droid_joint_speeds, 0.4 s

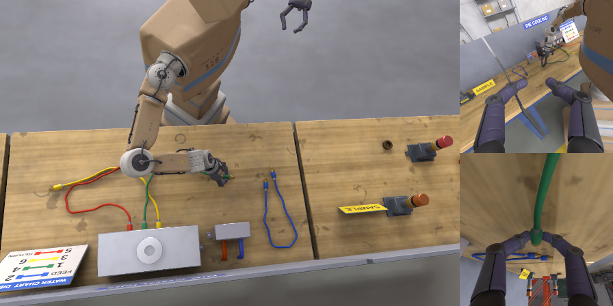R joints 76 71 -101 121 -39 -23 7, 384 -321 39, 43 24 -87, -49 87 0, 15, tips 0 -16 146, 0 15 146. L joints -3 59 51 135 -71 49 155, 262 253 357, 23 -94 -25, -96 -17 -24, 30, tips 0 24 146, 0 -23 147. Torso joints 557. Base. Camera 430 -712 1426, -6 33 -94, 82 55 14

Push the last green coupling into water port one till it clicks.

[0.47, 0.11, 0.23, 0.39, -1.19, -0.13, 1.85, 1.00, 0.000, 0.024, -0.015, 0.000, -0.032, -0.022, 0.00, 0.00, 0.00, 0.00, 0.00, 0.00, 0.00, 0.75, 0.000, 0.000, 0.000, 0.000, 0.000, 0.000, 0.000, 0.000, 0.000, 0.000]
